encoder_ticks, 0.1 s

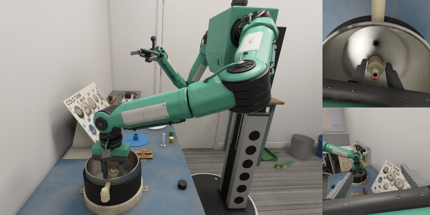R joints 17 15 -10 126 -110 62 -40, 536 -55 431, 44 89 -8, 88 -42 21, 110. L joints 49 56 -71 77 -108 70 106, 593 465 61, 0 0 -100, 100 -9 0, 43. Torso joints 814. Base. Camera 466 941 471, -5 -95 -32, -100 4 4
2237,2215,1930,3487,791,2754,1593,110,2610,2680,1242,2922,814,2847,3251,43,814,0,0,2048

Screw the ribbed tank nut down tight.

2237,2215,1930,3486,791,2754,1592,110,2610,2680,1242,2922,811,2845,3252,30,814,0,0,2048
